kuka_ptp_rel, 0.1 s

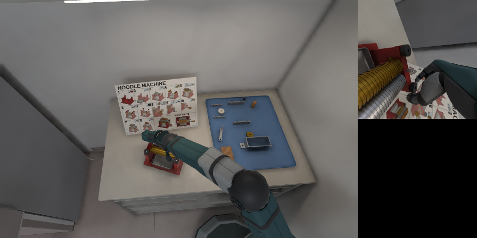R joints -8 36 92 1 -52, 750 74 136, 45 -42 -79, 69 73 0, 23, tips 15 20 124, 15 73 126, 6 43 74. Torso joints 567. Base. Camera 306 237 1012, 43 -31 -85, -58 -81 0

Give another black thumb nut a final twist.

GRIP(15.3)
SET_index({index_x 0.0, index_y -1.1, index_z 0.0})
